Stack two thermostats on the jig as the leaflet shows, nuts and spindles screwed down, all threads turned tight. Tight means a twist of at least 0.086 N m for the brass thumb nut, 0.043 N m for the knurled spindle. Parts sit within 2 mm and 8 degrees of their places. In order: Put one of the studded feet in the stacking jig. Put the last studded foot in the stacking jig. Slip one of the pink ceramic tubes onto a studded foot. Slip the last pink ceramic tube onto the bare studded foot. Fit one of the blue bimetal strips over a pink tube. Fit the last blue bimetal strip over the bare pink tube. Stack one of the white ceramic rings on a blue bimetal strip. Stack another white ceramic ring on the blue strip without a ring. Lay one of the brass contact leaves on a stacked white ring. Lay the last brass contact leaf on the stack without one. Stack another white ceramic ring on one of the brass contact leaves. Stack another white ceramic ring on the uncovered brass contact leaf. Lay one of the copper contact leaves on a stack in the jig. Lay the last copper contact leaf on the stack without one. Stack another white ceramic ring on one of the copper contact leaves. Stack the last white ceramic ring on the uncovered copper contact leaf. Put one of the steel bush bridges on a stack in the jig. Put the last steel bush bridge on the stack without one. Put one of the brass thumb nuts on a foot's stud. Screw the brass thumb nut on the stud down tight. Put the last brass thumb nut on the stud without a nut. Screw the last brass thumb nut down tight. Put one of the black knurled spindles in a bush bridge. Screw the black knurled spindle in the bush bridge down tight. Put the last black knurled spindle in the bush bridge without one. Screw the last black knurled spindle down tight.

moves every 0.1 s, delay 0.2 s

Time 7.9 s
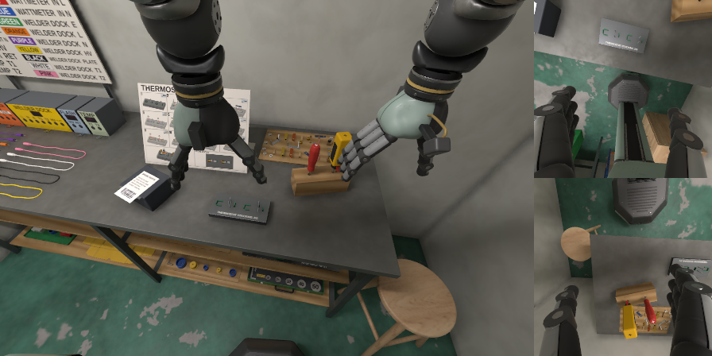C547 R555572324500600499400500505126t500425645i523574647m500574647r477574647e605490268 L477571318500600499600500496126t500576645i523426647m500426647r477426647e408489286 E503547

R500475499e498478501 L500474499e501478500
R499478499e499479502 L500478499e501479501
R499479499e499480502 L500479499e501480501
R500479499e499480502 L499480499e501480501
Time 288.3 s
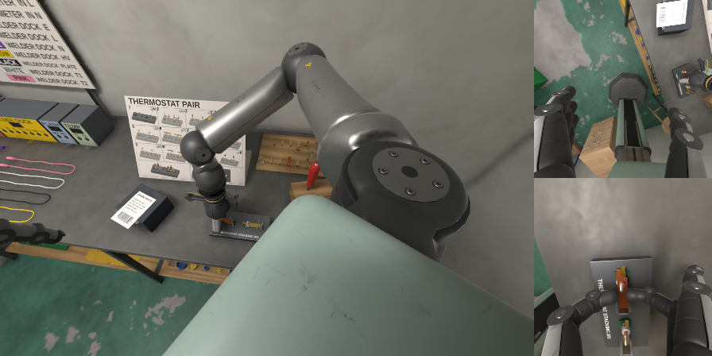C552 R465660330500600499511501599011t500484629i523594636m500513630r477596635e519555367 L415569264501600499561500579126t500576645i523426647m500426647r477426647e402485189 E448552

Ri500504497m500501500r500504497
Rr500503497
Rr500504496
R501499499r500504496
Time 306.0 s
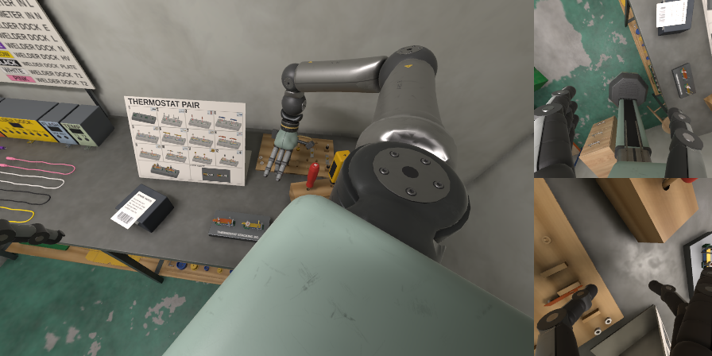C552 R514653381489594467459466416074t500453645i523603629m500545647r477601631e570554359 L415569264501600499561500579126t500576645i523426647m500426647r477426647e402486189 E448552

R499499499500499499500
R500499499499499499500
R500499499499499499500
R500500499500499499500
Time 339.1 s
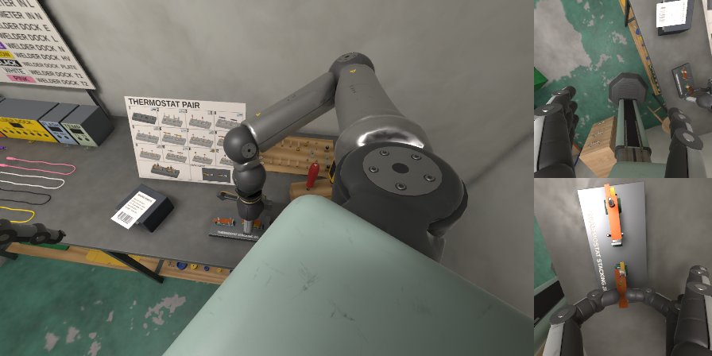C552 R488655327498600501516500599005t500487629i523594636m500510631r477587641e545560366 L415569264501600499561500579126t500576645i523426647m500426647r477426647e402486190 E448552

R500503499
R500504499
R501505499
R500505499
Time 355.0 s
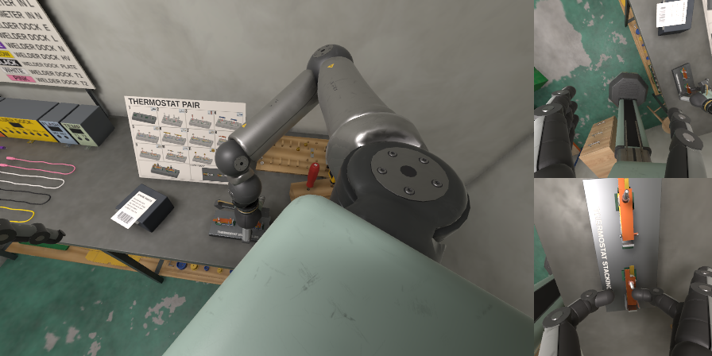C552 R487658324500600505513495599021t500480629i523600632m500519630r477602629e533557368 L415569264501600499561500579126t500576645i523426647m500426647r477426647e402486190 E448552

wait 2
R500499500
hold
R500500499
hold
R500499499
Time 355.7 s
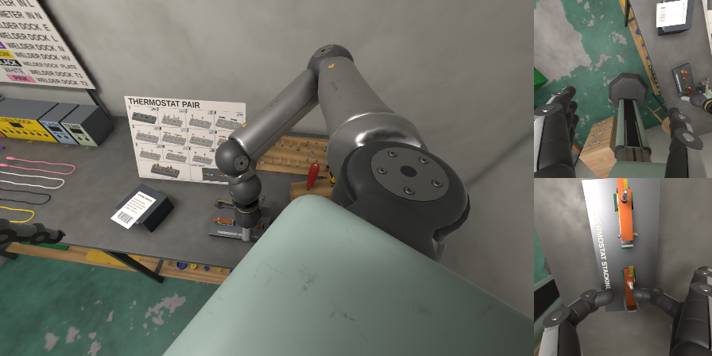C552 R487658324500600505513495599021t500480629i523600632m500519630r477602629e534557368 L415569264501600499561500579126t500576645i523426647m500426647r477426647e402486190 E448552

hold
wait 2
R500496499t500502500i500503497m500497500
R501492500t500502499i500502498m500497499r500499501
R503483503t500501500i500503497m500499500r500501500
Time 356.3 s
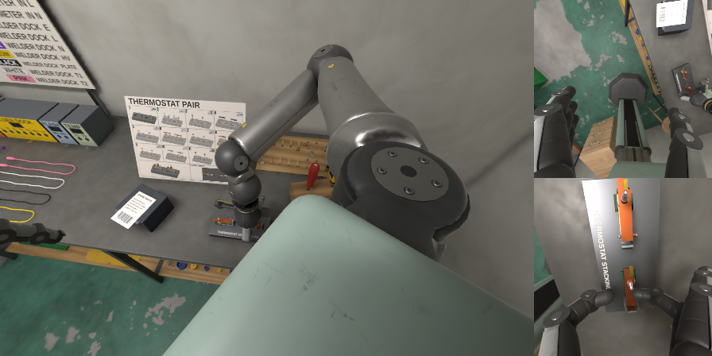C552 R487658324500600505513495599021t500480629i523600632m500519630r477602629e533557368 L415569264501600499561500579126t500576645i523426647m500426647r477426647e402486190 E448552

R508477509m500499500
R517481524t500502499i500501499m500497499r500496503
R526490539500502499500t500499500i500504496m500500501r500499500
R530495553500508499500t500502499i500503497m500497499r500501499
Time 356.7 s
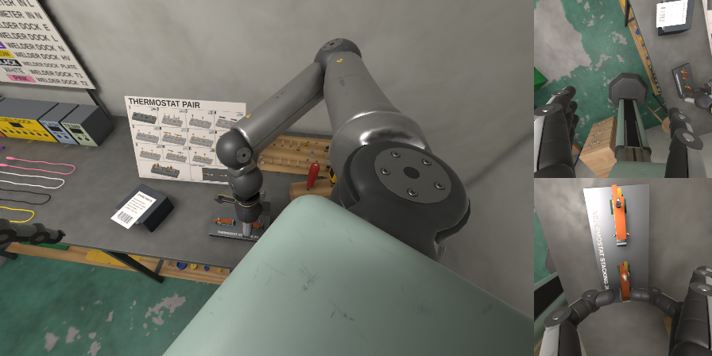C552 R489652326500600505513495599018t500481629i523599633m500517630r477603629e539553368 L415569264501600499561500579126t500576645i523426647m500426647r477426647e402486190 E448552

R528498557500516499500t500501501i500503498m500501501r500505496
R522499553500530498500i500505496
R514499544500542498500i500504496
R508499538499547498500i500503497
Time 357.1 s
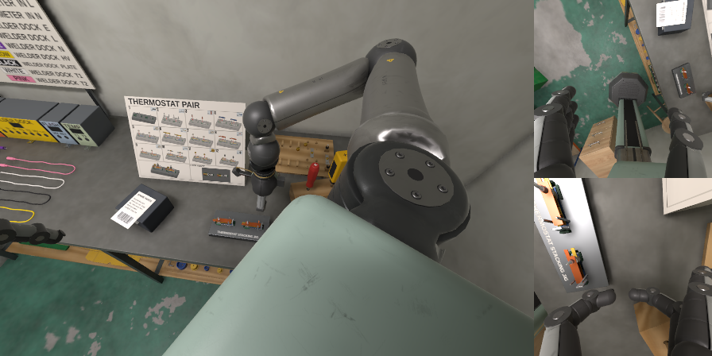C552 R499649347502600504526496597015t500482628i523598633m500515630r477599632e563552362 L415569264501600499561500579126t500576645i523426647m500426647r477426647e402486190 E448552

R507499539499550498500e497497502
R505498538498549498500i500504496e493496504
R503498538498548499500e491497505
R501499539498548499500
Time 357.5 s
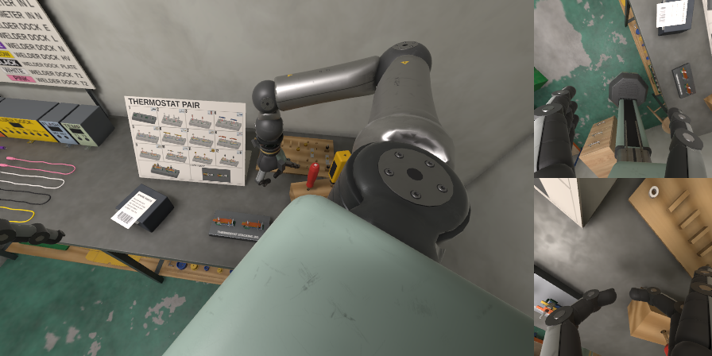C552 R505650366506600499581495559016t500482629i523600632m500516631r477602629e567552360 L415569264501600499561500579126t500576645i523426647m500426647r477426647e402486190 E448552

R499500538498548500500
R497507536497546500500
R494513535498544501500
R489521528499534501500
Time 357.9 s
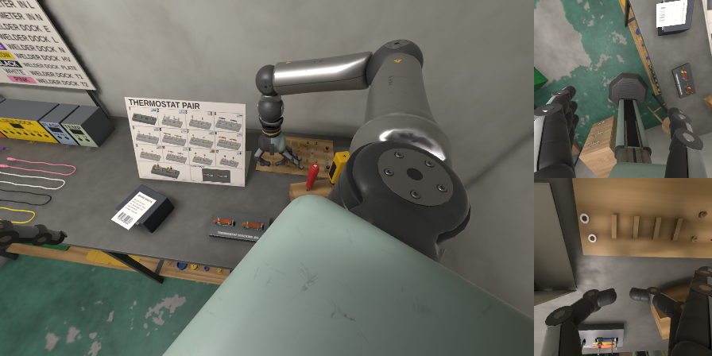C552 R505651383504599491599495490016t500482629i523600632m500516631r477603629e563552362 L415570264501600499561500579126t500576645i523426647m500426647r477426647e401486189 E448552

R484524520500523501500
R481519510500512500500e473506507
R482511503e477503505
R488503500e486501503
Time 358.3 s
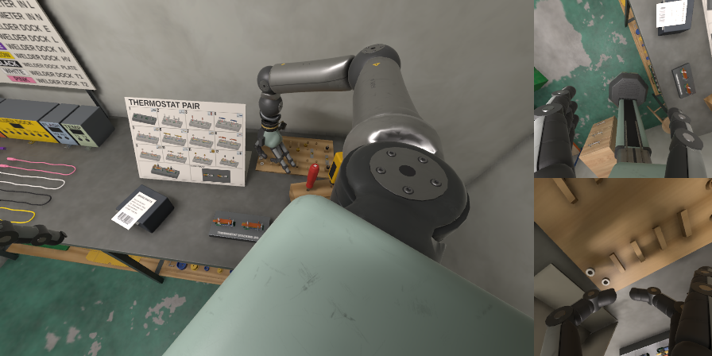C552 R500659396498599487581494441016t500482629i523600632m500516631r477603629e554556365 L415570264501600499561500579126t500576645i523426647m500426647r477426647e401486189 E448552

R495500499
hold
hold
hold
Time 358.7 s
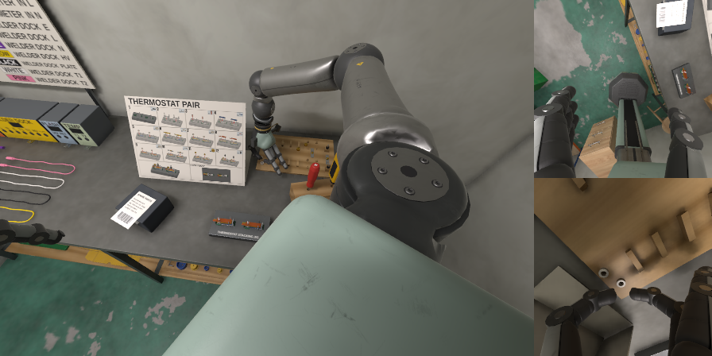C552 R495662397498599487579494439016t500482629i523600632m500516631r477603629e548555366 L415569264501600499561500579126t500576645i523426647m500426647r477426647e402486189 E448552

hold
hold
hold
hold
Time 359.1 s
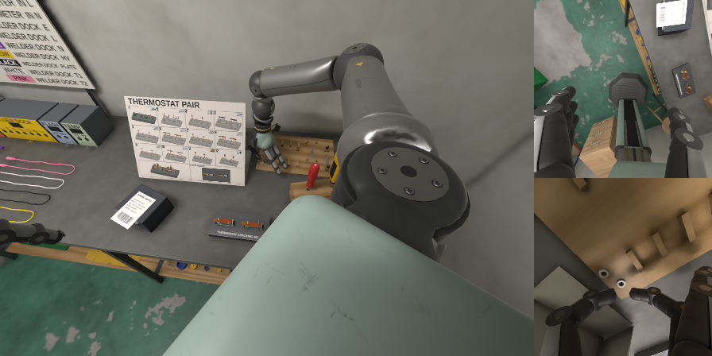C552 R495662397497599487579494439016t500482629i523600632m500516631r477603629e548555366 L415569264501600499561500579126t500576645i523426647m500426647r477426647e402486189 E448552

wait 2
R500501499
R500502499
R501502499
R500501499500500501500
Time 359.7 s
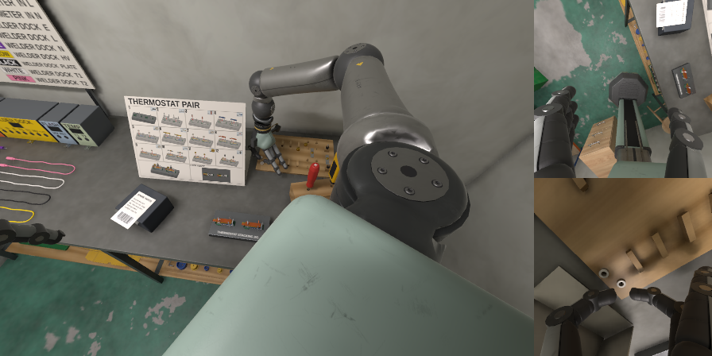C552 R495662397497599487579494439016t500482629i523600632m500516631r477603629e548556366 L415569264501600499561500579126t500576645i523426647m500426647r477426647e402486189 E448552

R500502499
R500504499
R500506499
R501506499
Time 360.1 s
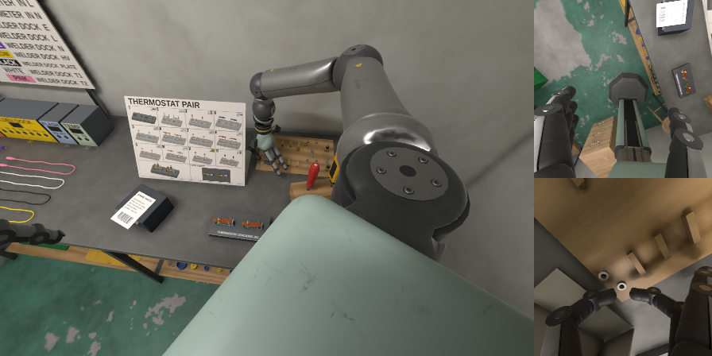C552 R495664397497599487579494439016t500482629i523600632m500516631r477603629e548556366 L415569264501600499561500579126t500576645i523426647m500426647r477426647e402486189 E448552

R501504499
R500501499
hold
R500499498
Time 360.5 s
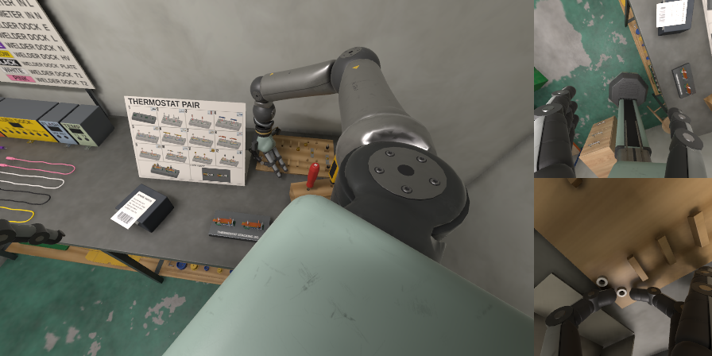C552 R495666398497599487579494439016t500482629i523600632m500516631r477603629e547557366 L415569264501600499561500579126t500576645i523426647m500426647r477426647e402486189 E448552

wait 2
Rt500502500i500503497m500498500
Rt500505500m500495500
Rm500495500
Rt500504500m500495500
Rt500500499i500503497m500498499
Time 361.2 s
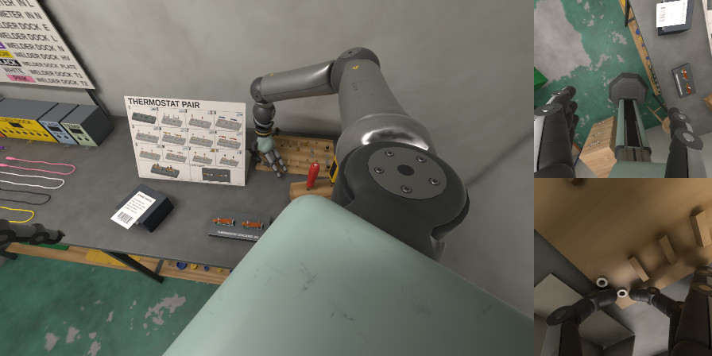C552 R495667397497599487579494439013t500484629i523599632m500514631r477603629e547557366 L415569264501600499561500579126t500576645i523426647m500426647r477426647e402486189 E448552

Rt500501498i500501499m500496497r500498502
Ri500499501r500495504
Rt500503498i500498502m500496498r500494505
Ri500497502r500494505
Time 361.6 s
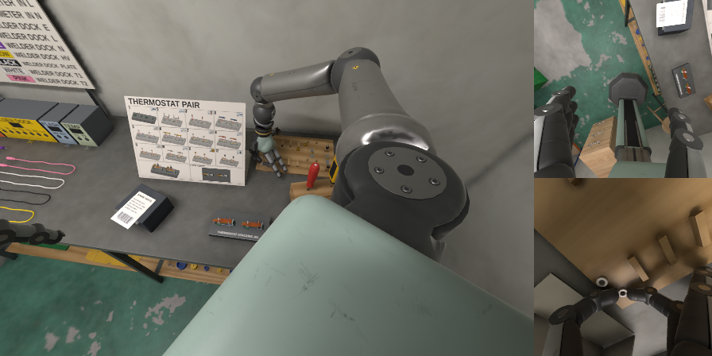C552 R495666398497599487579494439009t500486629i523598633m500512630r477602630e547557366 L415569264501600499561500579126t500576645i523426647m500426647r477426647e402486189 E448552

Rt500502499r500494505
Ri500498502
Ri500495503r500498501
R500496499
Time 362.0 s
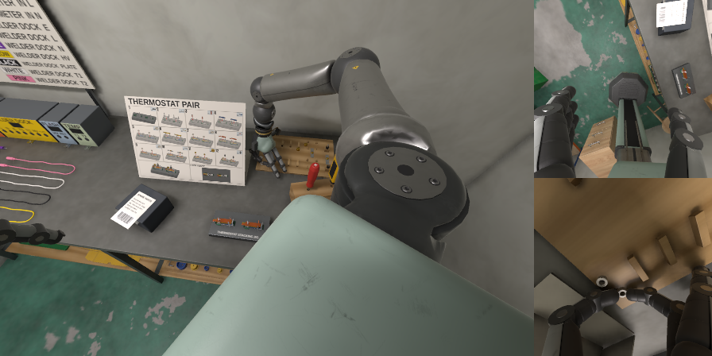C552 R495666397497599487579494439008t500486629i523595635m500511630r477595635e547557366 L415569264501600499561500579126t500576645i523426647m500426647r477426647e402486189 E448552

R501491499
R507484498i500494504m500497499
R515477495
R520469490501496500500
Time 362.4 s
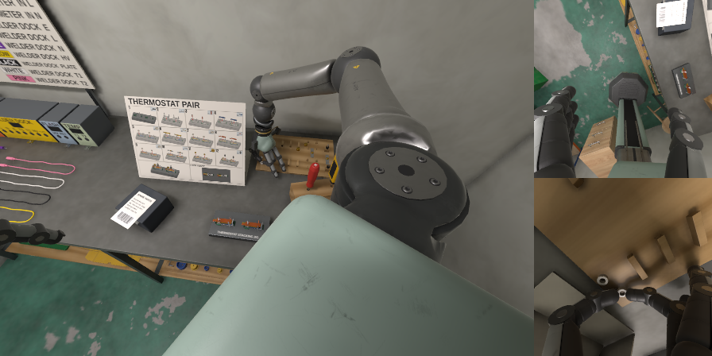C552 R495665397497599487579494439007t500486629i523591638m500511630r477589640e547557366 L415569264501600499561500579126t500576645i523426647m500426647r477426647e402486189 E448552

R519463482501490500500
R505466465501476499500
R490474449501462499500
R480485440501454499500
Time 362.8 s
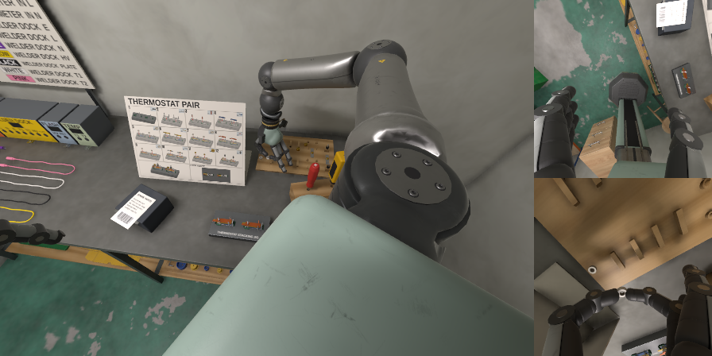C552 R502653394497599488583495444007t500486629i523587641m500511630r477589640e559553363 L415569264501600499561500579126t500576645i523426647m500426647r477426647e402486189 E448552

R475494439501452499500e480493506 Le500500502
R471499440501452499500e467490509
R468499444501453500500e459489510
R464500445500452500500e449491510
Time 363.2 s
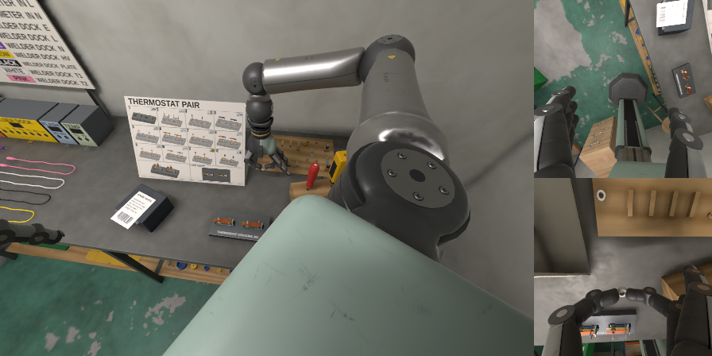C552 R495646370505599491600495505007t500486629i523587641m500511630r477589640e558550364 L415569264501600499561500579126t500576645i523426647m500426647r477426647e402486189 E448552

R460499448500452501500e438485506
R458499453500455501500e435485502
R459500458500457501500e437491497
R463505464500462501500
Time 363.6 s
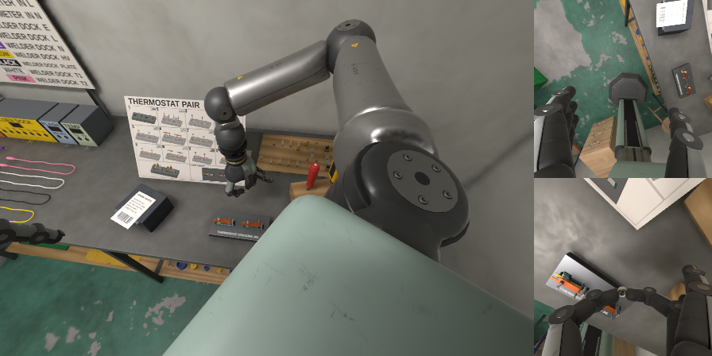C552 R480646347509600498572495570007t500486629i523587641m500511630r477589640e537545367 L415569264501600499561500579126t500576645i523426647m500426647r477426647e402485189 E448552

R469509473500470501500
R479513483500480501500
R488516491500489501500
R496511496
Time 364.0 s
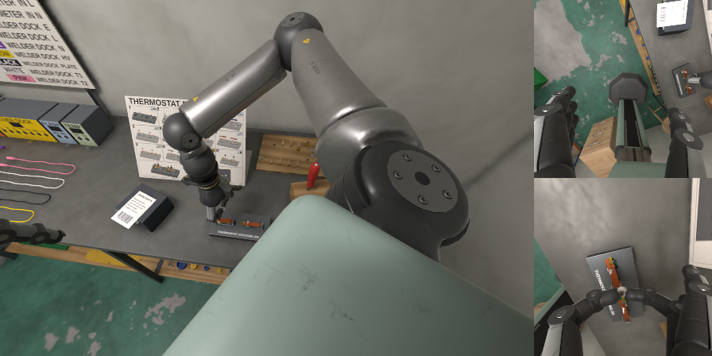C552 R464648333508600503523495597007t500486629i523587641m500511630r477589640e513543365 L415569264501600499561500579126t500576645i523426647m500426647r477426647e403485190 E448552

R500505499
R501501499
hold
hold
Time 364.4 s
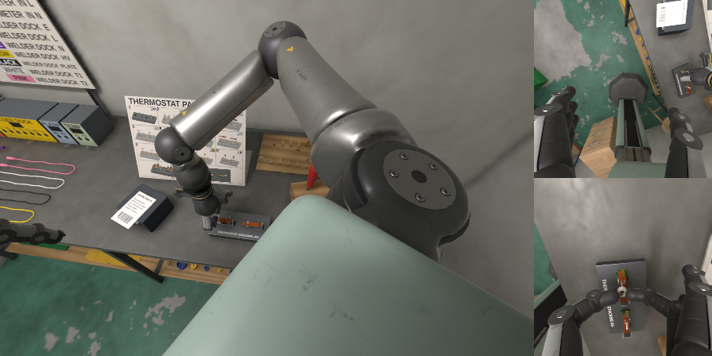C552 R461653330507600504513495599007t500486629i523587641m500511630r477589640e508546364 L415569264501600499561500579126t500576645i523426647m500426647r477426647e402485189 E448552

hold
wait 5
R501499499500500501500
R501499500
R501499500500499502500
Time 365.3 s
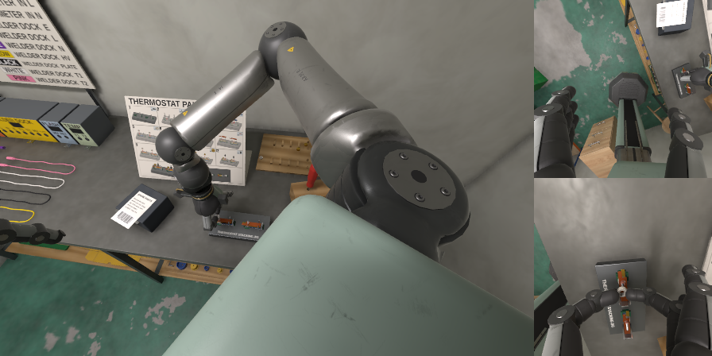C552 R461653330507600504513495599007t500486629i523587641m500511630r477589640e508546364 L415569264501600499561500579126t500576645i523426647m500426647r477426647e402485190 E448552

hold
R501500499500500501500
R501500500500500501500
R502499500500500502500
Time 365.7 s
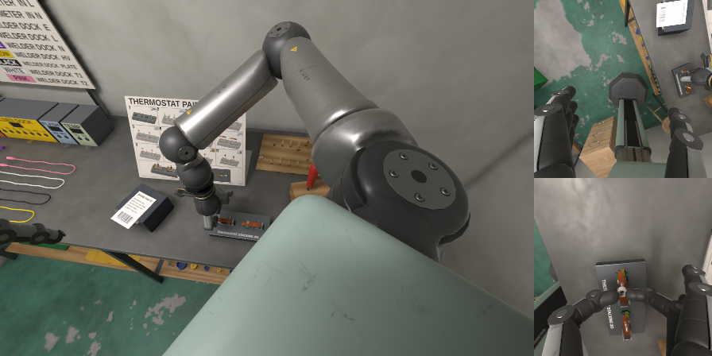C552 R461653331505600503513496599007t500486629i523587641m500511630r477589640e509546365 L415569264501600499561500579126t500576645i523426647m500426647r477426647e402485189 E448552

hold
R501499499500500501500
R500501499500500501500
R501503499
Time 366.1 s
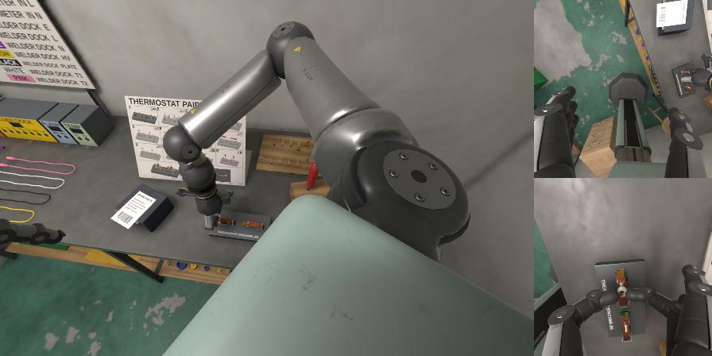C552 R461653331503600503513496599007t500486629i523587641m500511630r477589640e511546365 L415569264501600499561500579126t500576645i523426647m500426647r477426647e402485189 E448552

R501505499
R500505499
R500504499
R501504499
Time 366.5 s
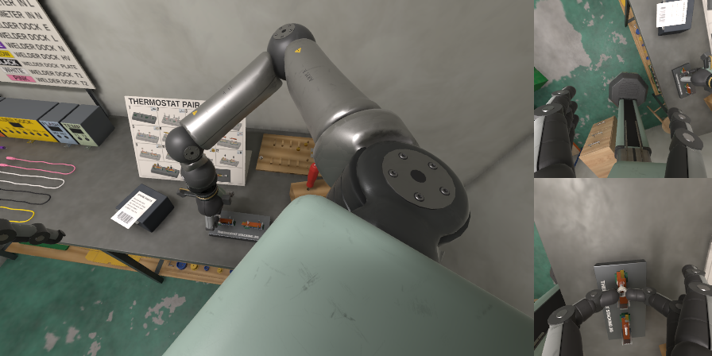C552 R461655331502600503513497599007t500486629i523587641m500511630r477589640e512547365 L415569264501600499561500579126t500576645i523426647m500426647r477426647e402485190 E448552

R501504499
hold
R500501500
R500501499
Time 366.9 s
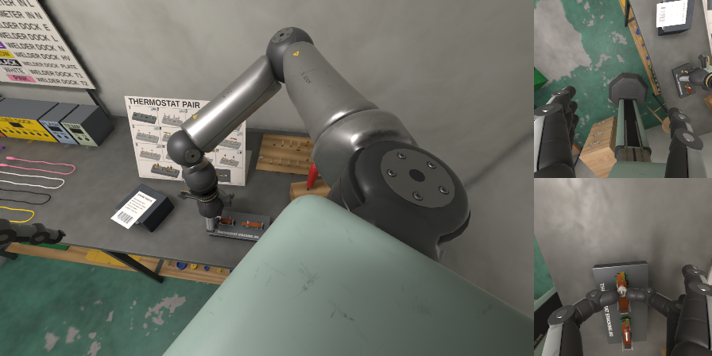C552 R461657331502600503513497599007t500486629i523587641m500511630r477589640e511548365 L415569264501600499561500579126t500576645i523426647m500426647r477426647e402485190 E448552

R501502499
R501503499
R500499499
hold
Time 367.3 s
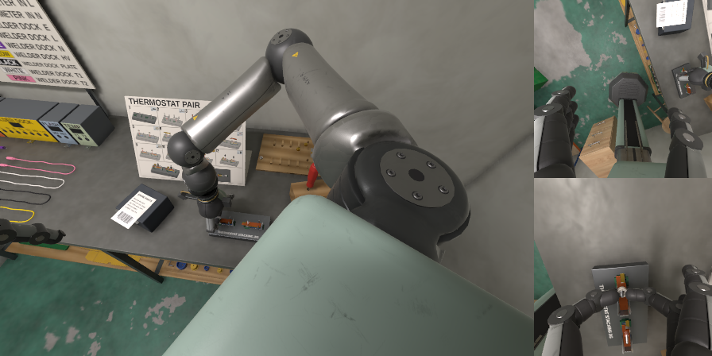C552 R461658331502600503513497599007t500486628i523587641m500511630r477589640e511549365 L415569264501600499561500579126t500576645i523426647m500426647r477426647e402485190 E448552

hold
R501499499
hold
hold
hold
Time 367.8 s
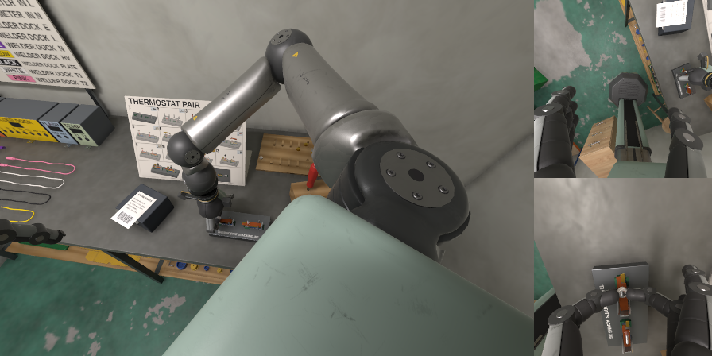C552 R461658331502600503513497599008t500486628i523587641m500511631r477589640e511549365 L415569264501600499561500579126t500576645i523426647m500426647r477426647e402485189 E448552

hold
Rt500502500m500495498
hold
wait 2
R501499499503500500500
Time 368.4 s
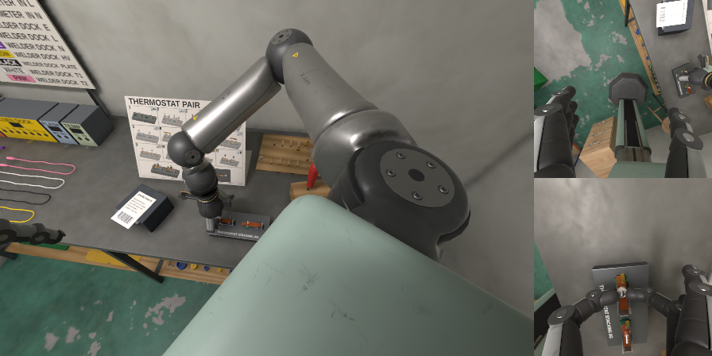C552 R461658331502600503513497599008t500486629i523587641m500511631r477589640e511549365 L415569264501600499561500579126t500576645i523426647m500426647r477426647e402485189 E448552

R501499498506500500500
R500499498507500500500
R500499498506500500500
R500500498505500500500
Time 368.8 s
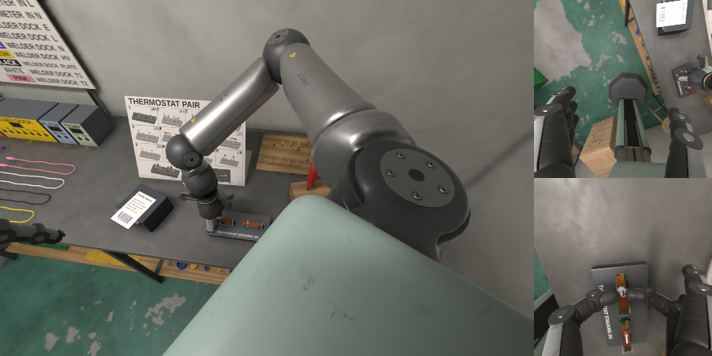C552 R461658331502600507513492599007t500486629i523587641m500511631r477589640e509549365 L415569264501600499561500579126t500576645i523426647m500426647r477426647e402485189 E448552

R501500498503500500500
R501500499
hold
R501500499499500500500
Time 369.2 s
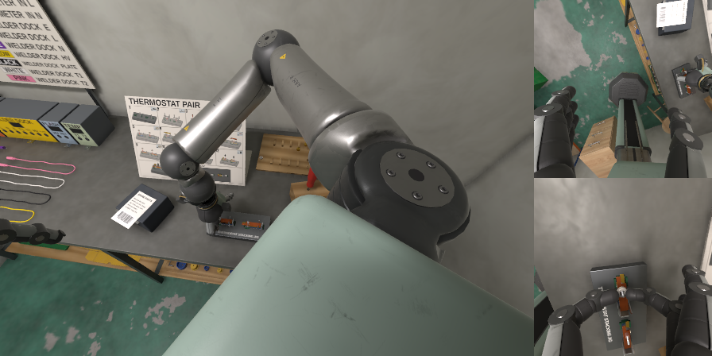C552 R461658331502599514513485598007t500486629i523587641m500511631r477589640e505549364 L415569264501600499561500579126t500576645i523426647m500426647r477426647e402485190 E448552

R501500499
R500501499
hold
R501501499
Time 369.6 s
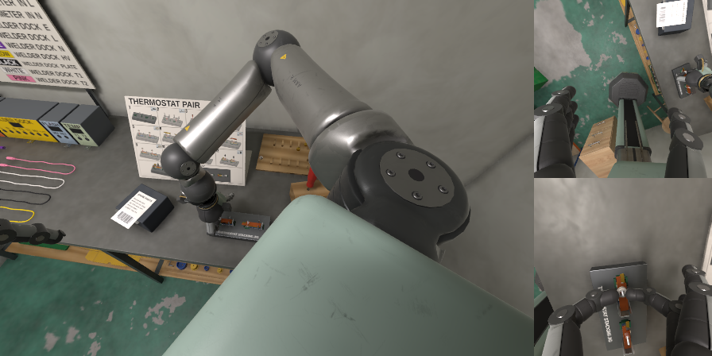C552 R461658331502599514513486598007t500486629i523587641m500511631r477589640e505549364 L415569264501600499561500579126t500576645i523426647m500426647r477426647e402485190 E448552

hold
R501501499
hold
R500501499
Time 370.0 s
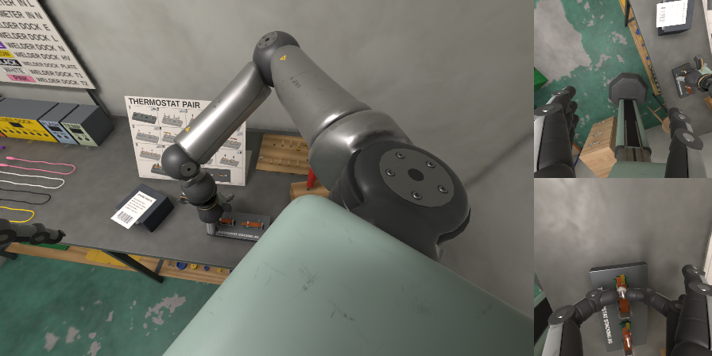C552 R461659331502599514513486598007t500486629i523587641m500511631r477589640e505549364 L415569264501600499561500579126t500576645i523426647m500426647r477426647e402485190 E448552

hold
R501499499
hold
hold
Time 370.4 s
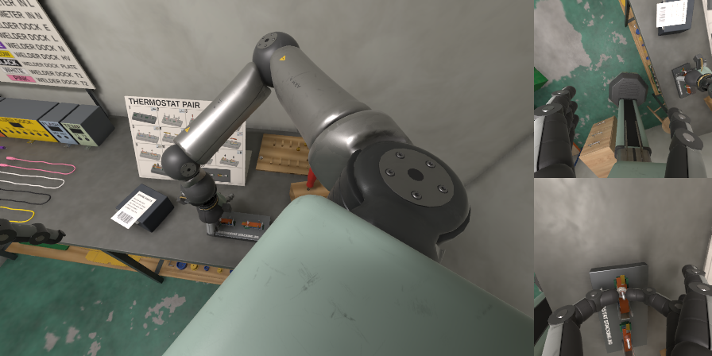C552 R461659331502599514513486598007t500486629i523587641m500511630r477589640e505550364 L415569264501600499561500579126t500576645i523426647m500426647r477426647e402485190 E448552

hold
hold
hold
Rm500497498r500504497
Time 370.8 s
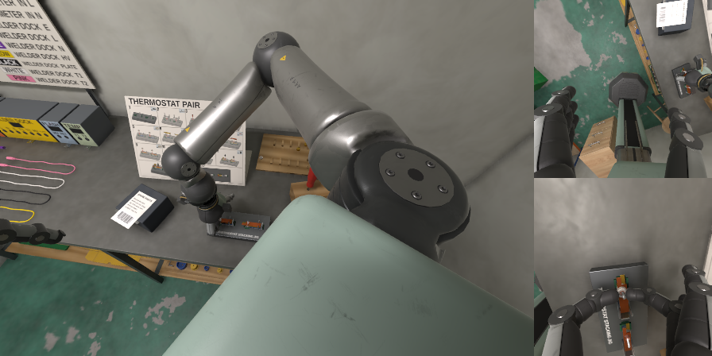C552 R461659331502599514513486598007t500486629i523587641m500511630r477589640e505549364 L415569264501600499561500579126t500576645i523426647m500426647r477426647e402485190 E448552

Rt500501499m500499499r500502499
Rt500499500m500501500r500501500
hold
Rt500498500m500501500
Rm500501500
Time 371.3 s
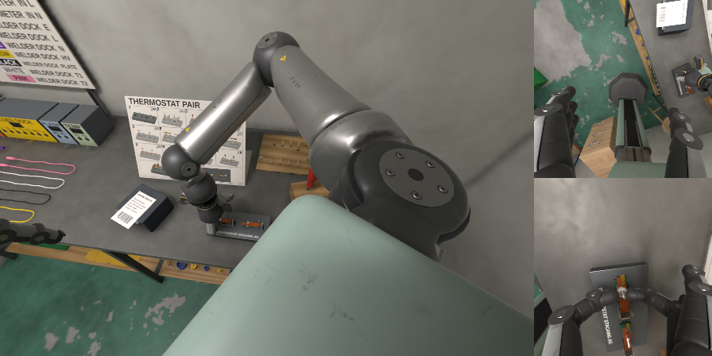C552 R461659331502599514513486598008t500485629i523587641m500511630r477589640e505549364 L415569264501600499561500579126t500576645i523426647m500426647r477426647e402485190 E448552

Rt500497500i500504497m500504500r500505497
Ri500510493m500504500r500506496
Ri500512492r500511492
Ri500510493r500509492
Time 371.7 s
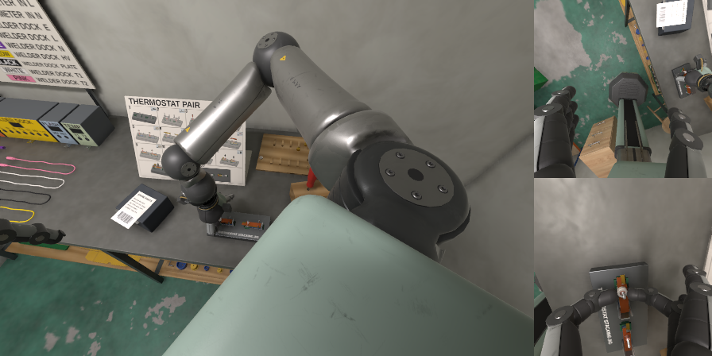C552 R461659331502599514513486598013t500483629i523589639m500514630r477590640e505549364 L415569264501600499561500579126t500576645i523426647m500426647r477426647e402485190 E448552

Ri500506495r500508493
Ri500503497r500507494
Ri500502498r500506495
R500497500i500504496
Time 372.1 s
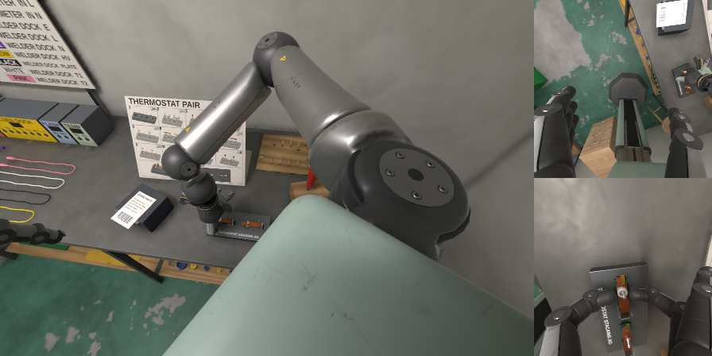C552 R461659331502599514513486598016t500482629i523600631m500516631r477597634e505549364 L415569264501600499561500579126t500576645i523426647m500426647r477426647e402485190 E448552

R500493500i500504496
R501485500500504500500
R503478501500509500500
R506480504499519499500
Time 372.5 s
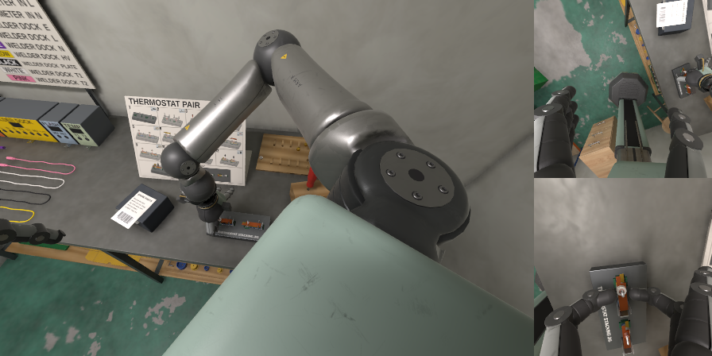C552 R461657331502599514513486598016t500482629i523599632m500516631r477602630e505549364 L415569264501600499561500579126t500576645i523426647m500426647r477426647e402485189 E448552

R509487506499530499500e504486500
R510494508498539499500e508488502
R511497510498544500500e512497502
R512499511498545500500e519503505
